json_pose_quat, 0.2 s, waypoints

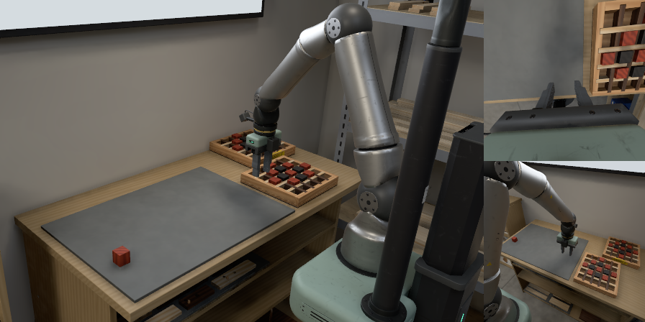R 470 -102 927, 0 0 -100, 1 -100 0, 40. Camera -338 930 1530, 60 -69 -40, -74 -67 6
{"arm": {"position": [0.470, -0.102, 0.927], "rotation": [0.002, 1.000, 0.006, 0.000], "gripper": 0.040}}

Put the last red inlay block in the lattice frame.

{"arm": {"position": [0.473, -0.049, 0.932], "gripper": 0.043}}
